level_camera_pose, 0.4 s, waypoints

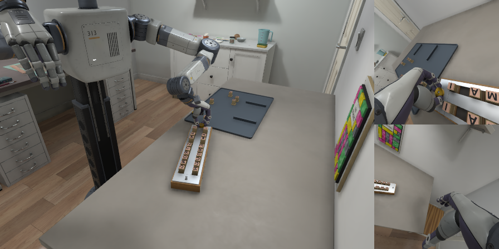R -311 173 512, 0 100 0, 73 0 -69, 96, tips 15 -12 123, 21 106 124, 4 106 125, -13 107 122, -28 104 102. L 65 521 903, 0 100 0, -84 0 -54, 17, tips 15 -31 124, 24 -64 125, 6 -63 125, -10 -40 62, -21 -39 56. Base. Camera 1434, 0 50 86, 100 -1 0
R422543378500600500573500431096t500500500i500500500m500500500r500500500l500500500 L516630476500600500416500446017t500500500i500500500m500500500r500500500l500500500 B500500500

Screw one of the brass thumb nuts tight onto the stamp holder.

L517630476500600500414500450003t502482494i498511497m500508497r500500496l500500498 B500499500
